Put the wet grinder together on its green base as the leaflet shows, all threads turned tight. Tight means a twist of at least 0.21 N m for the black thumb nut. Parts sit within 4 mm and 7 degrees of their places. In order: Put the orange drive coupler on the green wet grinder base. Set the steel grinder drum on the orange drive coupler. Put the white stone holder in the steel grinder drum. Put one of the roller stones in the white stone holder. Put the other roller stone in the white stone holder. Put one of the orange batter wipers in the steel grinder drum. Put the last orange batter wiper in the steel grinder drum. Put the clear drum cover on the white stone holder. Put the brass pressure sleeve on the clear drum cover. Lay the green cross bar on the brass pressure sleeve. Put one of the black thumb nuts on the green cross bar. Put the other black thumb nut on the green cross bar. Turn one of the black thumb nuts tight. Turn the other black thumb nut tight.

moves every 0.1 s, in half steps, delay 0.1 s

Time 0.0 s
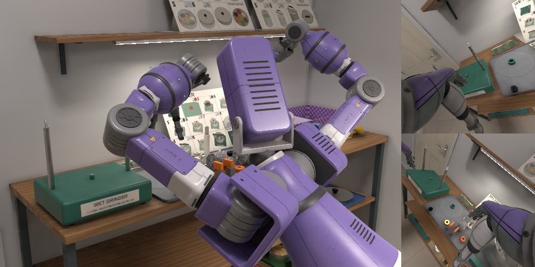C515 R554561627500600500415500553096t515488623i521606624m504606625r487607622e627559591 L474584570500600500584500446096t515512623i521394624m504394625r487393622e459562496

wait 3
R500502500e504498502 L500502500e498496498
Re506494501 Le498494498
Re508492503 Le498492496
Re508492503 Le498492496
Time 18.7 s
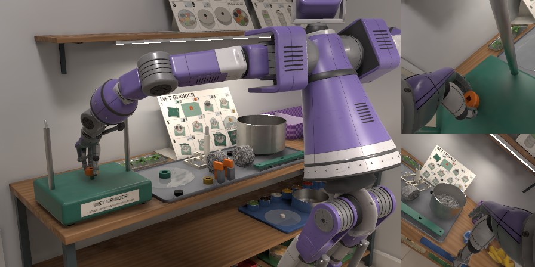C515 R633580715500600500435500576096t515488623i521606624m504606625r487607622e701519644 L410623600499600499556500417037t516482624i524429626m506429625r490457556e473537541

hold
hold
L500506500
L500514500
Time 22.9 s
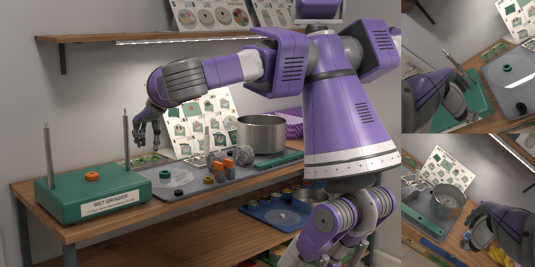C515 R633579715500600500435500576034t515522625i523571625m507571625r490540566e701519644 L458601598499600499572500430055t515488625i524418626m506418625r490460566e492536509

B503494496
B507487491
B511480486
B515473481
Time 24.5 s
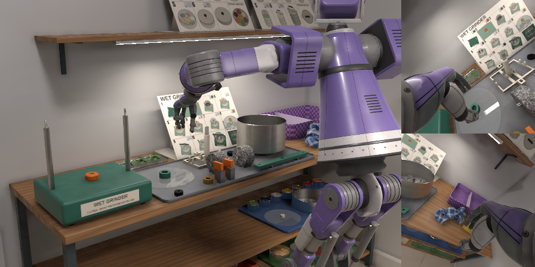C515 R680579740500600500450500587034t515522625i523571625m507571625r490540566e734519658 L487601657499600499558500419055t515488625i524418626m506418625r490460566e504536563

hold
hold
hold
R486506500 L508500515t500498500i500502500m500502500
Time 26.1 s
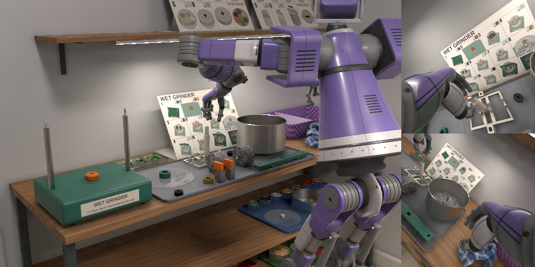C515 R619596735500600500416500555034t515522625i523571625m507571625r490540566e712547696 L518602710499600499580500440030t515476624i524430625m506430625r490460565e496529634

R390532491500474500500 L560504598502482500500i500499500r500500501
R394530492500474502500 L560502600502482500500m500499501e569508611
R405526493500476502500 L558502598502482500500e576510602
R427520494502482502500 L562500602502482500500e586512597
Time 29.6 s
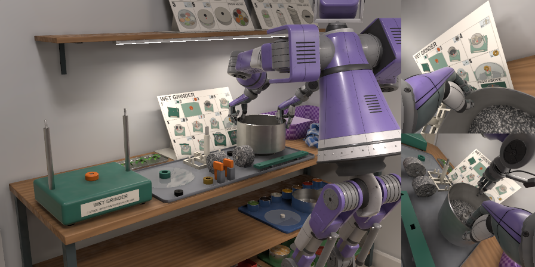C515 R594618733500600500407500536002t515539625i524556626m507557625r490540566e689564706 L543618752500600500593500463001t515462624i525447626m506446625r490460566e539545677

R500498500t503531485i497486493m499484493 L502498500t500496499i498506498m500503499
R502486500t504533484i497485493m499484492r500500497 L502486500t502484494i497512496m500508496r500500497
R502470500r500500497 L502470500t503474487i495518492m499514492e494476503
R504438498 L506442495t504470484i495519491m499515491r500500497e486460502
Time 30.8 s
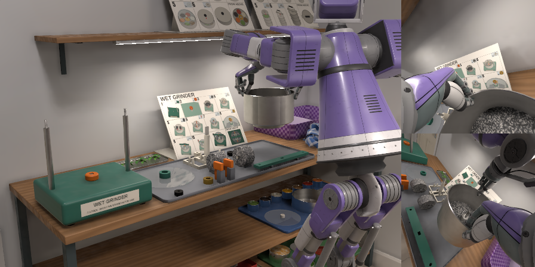C515 R604578726500600500407500536000t516541625i524555625m510555625r490541557e699546707 L552577746499600500593501464000t516460624i525449626m507448625r490459558e533521675

R544396467 L548398466r500499498e509446495
R546398464 L550402464e516444496
R548402464 L552406462e521428490
R548402462 L552406462e533410486
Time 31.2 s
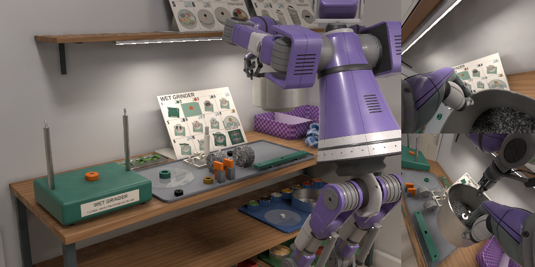C515 R612561720500600500407500536000t516541625i524555625m509555625r490542556e706537704 L561561740499600500593501463000t516460624i525449626m507448625r490458556e535509673

R546404462r500501499e513474490 L552408464e538410482
R542412467e522464483 L548416466e540420477
R539420471 L543424469e539424475
R530438478 L533442476e530446480
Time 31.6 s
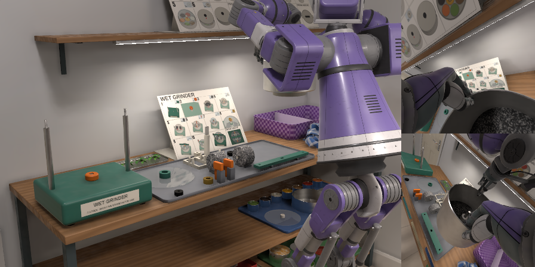C515 R621544713500600500407500536000t516541625i524554625m509554625r490543555e711529700 L570544733499600500593501463000t516460624i525449626m507448625r490458556e542492669

R520460482 L526464483e521472492
R511476491 L517480490e512486497
R506486495 L509490493
R502492498i497488494
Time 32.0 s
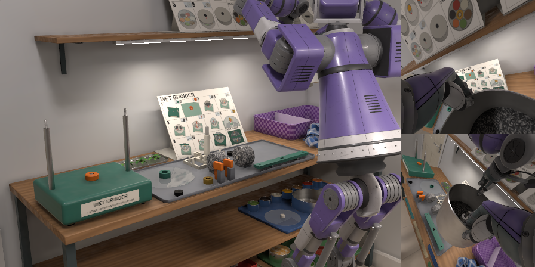C515 R626538710501600500407500536000t516541625i524554625m509554625r490543555e712527698 L575538730499600500593501464000t516460624i525449626m507448625r490458556e545488667

hold
L502494500
hold
L502494500500500500500
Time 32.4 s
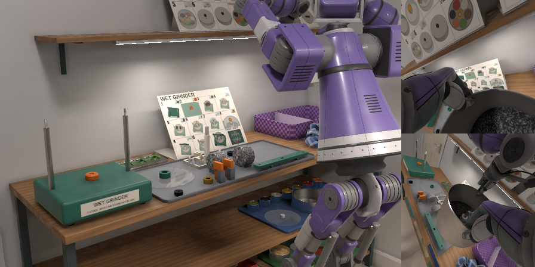C515 R626538710501600500407501536000t516541625i523554625m509554625r490543555e713527698 L575538730499600500593501463000t516460624i525449626m507448625r490458556e545488668

B500502502
B500505504
B499509507
Rt504533483i498488495m496484490 B499513511
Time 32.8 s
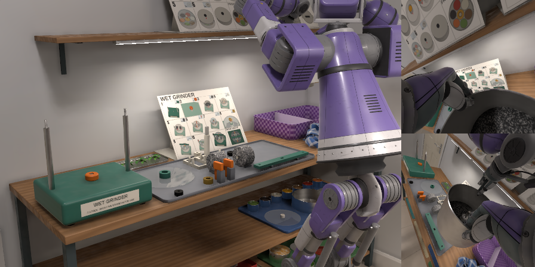C515 R625538710500600500407500535000t516541625i523554625m509554625r490543555e710527698 L573538729499600500593501464000t516460624i525449626m507448625r490458556e543488666

B499517514
B499520517
Rm500486492 B499524520
L500496498 B499526522
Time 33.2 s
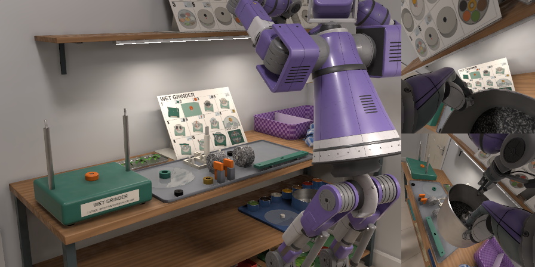C515 R614538707500600500405501531000t516541625i524554625m504554625r490543555e699527699 L562538724499600500595501468000t516460624i525449626m507448625r490458556e533488659

Li494517492m497515491r500499500 B499529525
B498531526
B498534529
Li492516493 B498537531
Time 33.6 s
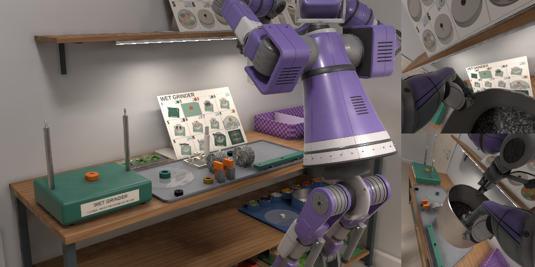C515 R594538700500600500403501523000t515540625i524554625m502554625r490543555e681527699 L541538713499600500597501476000t517460624i528449626m508449625r490457556e519489647

B498538532
B497540533
B497540534
B497541535
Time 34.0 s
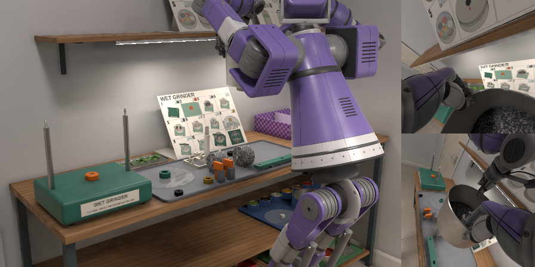C515 R574538692501600500401501515000t515540625i524554625m502554625r490543555e658527698 L520538700499600500599501484000t516460624i527449626m508448625r490457556e501489631

B498541535
Rt504534483 B498541535
B498541534
L502494500 B497540534
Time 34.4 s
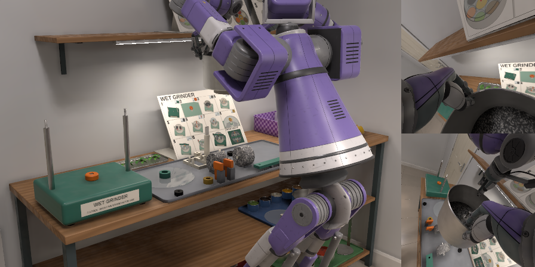C515 R551538679501600500400501506000t515540625i524554625m502554625r490543555e634527694 L496538682499600500600501494000t516460624i527449626m508448625r490457556e485489612

B497540534
B497537532
B498536530
B498533528
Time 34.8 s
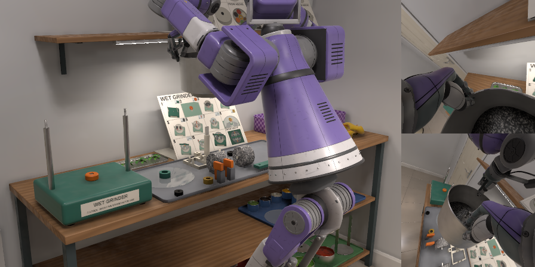C515 R529538664501600500400501495000t515540625i524554625m502554625r490543555e613527688 L474538661499600500600501504000t516460624i527449626m508448625r490457556e472489593

Rt503534482i497488495m503485492 B499532527
B499529525
B499526522
Ri496487494m498488493 B499523520
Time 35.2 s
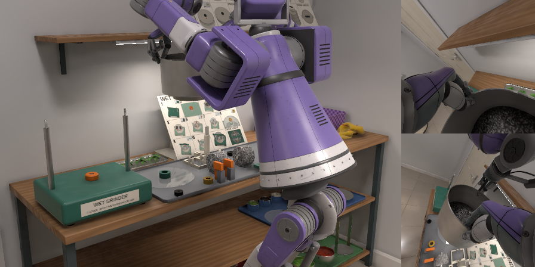C515 R514538653501600500401501488000t515540625i524554625m509554625r490543555e597527682 L460538646499600500599501511000t516460624i527449626m508448625r490457556e463489577

B499520517
B499516513
B499512510
Lt504470485i492517492m497516490 B500508507
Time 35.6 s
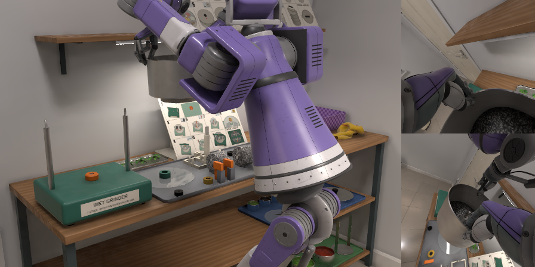C515 R507538646501600500401501485000t514541625i522554625m507554625r490543555e588527678 L453538637499600499599501515000t516460624i527449626m508448625r490457556e458489568

hold
hold
Li491516493m499514492
hold
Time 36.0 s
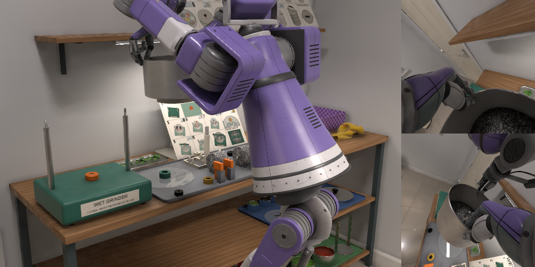C515 R506538645501600500401501484000t514541625i522554625m507554625r490543555e586527678 L452538635499600499599501516000t517460624i528449626m505449625r490457556e457489567

hold
Li492518492m497515490
hold
hold
